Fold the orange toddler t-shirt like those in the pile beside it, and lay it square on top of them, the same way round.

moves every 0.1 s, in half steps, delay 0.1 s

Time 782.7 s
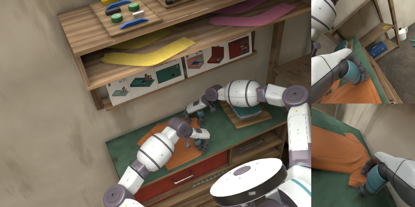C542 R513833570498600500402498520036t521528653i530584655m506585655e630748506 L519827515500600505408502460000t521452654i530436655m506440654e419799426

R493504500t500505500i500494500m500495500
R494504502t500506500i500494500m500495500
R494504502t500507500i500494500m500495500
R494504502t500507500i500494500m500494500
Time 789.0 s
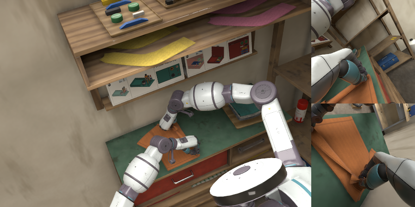C542 R477824556507584554424539448000t521546654i531563655m506561653e593736507 L509828511529593522414536463000t521452654i530436655m506440654e408817404

R491520497503496493500 L496508498503500493500
R492518496503496493500 L495506496501500494500
R496512498 L496504498
hold
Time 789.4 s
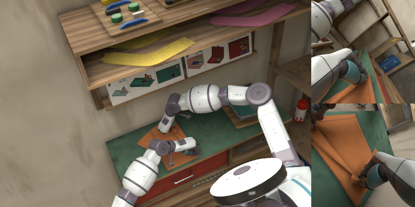C542 R475828556509583555427543447000t521546654i531563655m506561653e588738507 L508830510534591524416540463000t521452654i530436655m506440654e408820401

hold
R500500500
R500500500
R503498501498500504500 L503498501498500504500
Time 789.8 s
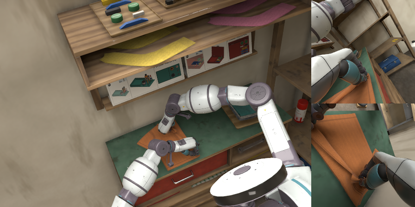C542 R475829556509583555427543447000t521546654i531563655m506561653e588738507 L508830510534591524416541463000t521452654i530436655m506440654e408821400

R507496503494502509500 L504498502497500509500e499476516
R509496506494502512500 L508496504495500513500
R509496506493502515500 L509498503493500515500
R511498505491504516500 L509496503490500514500
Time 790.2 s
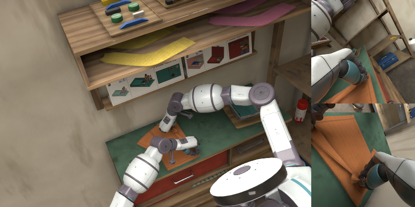C542 R476828556503586551423535446000t521546654i531563655m506561653e594740508 L509829511526594520413532462000t521452654i530436655m506440654e408815405

R511500505491504516500 L508498504491500516500
R511502505491502516500 L508500504491500516500
R511506505491502516500 L507502503493500515500
R509506506493502515500 L507504503495500513500
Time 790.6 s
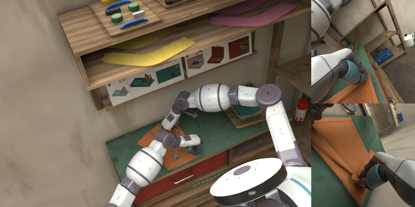C542 R478828557494589546419522446000t521546654i531563655m506561653e602746510 L511829511515598514410520461000t521452654i530436655m506440654e410809411

R508506504495502511500 L504504502495500511500
R504502502497502507500 L501502502497500507500
R500502500
hold
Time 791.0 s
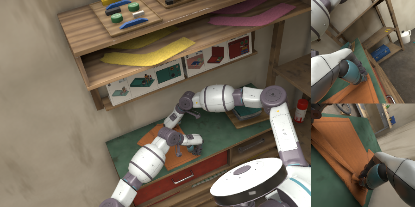C542 R479829557490589544417516447000t521546654i531563655m506561653e606748510 L511830512510599512409514460000t521452654i530436655m506440654e411807414

hold
R500500500499500503500 L499500498498500501500
R497500499497500507500t504532487i498480491m500495496 L499500498496500505500t504468486i498522490m501506496
R496500498496500508500t502513494i499499498m500505499 L496500498496500508500t502487494i499505496m500495499
